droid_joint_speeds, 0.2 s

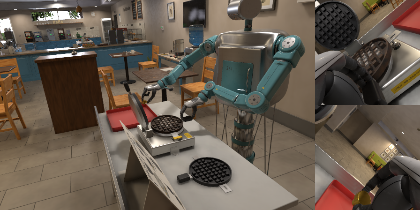R joints -11 62 -10 115 -13 -45 81, 469 -448 168, 47 -16 -87, 82 -27 50, 13, tips 16 27 124, 16 65 126, 7 45 63. L joints 40 -2 -86 95 -11 -81 77, 366 -147 109, 19 -14 -97, -94 26 -22, 47, tips 16 -15 125, 22 -76 126, 4 -77 126. Torso joints 398. Base. Camera 1176 737 652, -52 -77 -35, -81 58 -6

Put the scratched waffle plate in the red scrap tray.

[0.01, -0.02, -0.02, -0.02, -0.01, 0.01, 0.00, 1.00, 0.000, 0.000, 0.000, 0.000, 0.000, 0.000, 0.000, 0.000, 0.000, 0.17, -0.07, -0.11, 0.01, 0.14, -0.09, 0.14, 0.67, 0.000, 0.000, 0.000, 0.000, 0.000, 0.000, 0.000, 0.000, 0.000, 0.006, 0.000, 0.000, 0.00]
